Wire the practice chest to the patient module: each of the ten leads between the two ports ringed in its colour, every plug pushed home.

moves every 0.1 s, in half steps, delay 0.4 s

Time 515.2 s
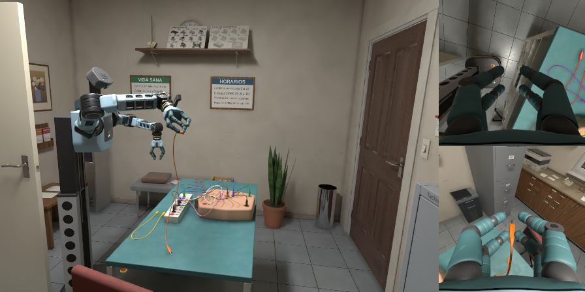C512 R465542538549545425423482439018t518483631i519517631m481511631r481489631e367524553 L391626753499600510599500513024t519520631i519480631m481480631r481521632e328565790

R517588617527438540500
R516588618526436535500
R516588618527436530500
R513586618526438525500
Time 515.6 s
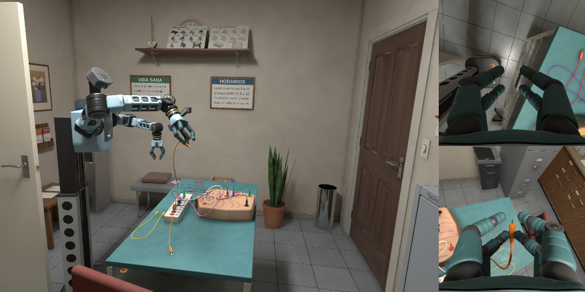C512 R469561563550572452457473414018t518483631i519517631m481511631r481489631e371524556 L391626753499600510599500513024t519520631i519480631m481480631r481521632e328565790

R513582615524444519500
R510578607522450513500
R511570594520458510500
R508558581516466505500e535516534
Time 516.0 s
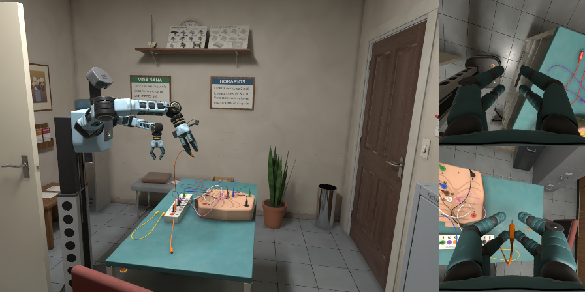C512 R473578584545587483498482402018t518483631i519517631m481511631r481489631e377526560 L391626753499600510599500513024t519520631i519480631m481480631r481521632e328565790

R505546564512476503500e527506532
R503532548508484501500e519502526
R500518527506490501500
hold
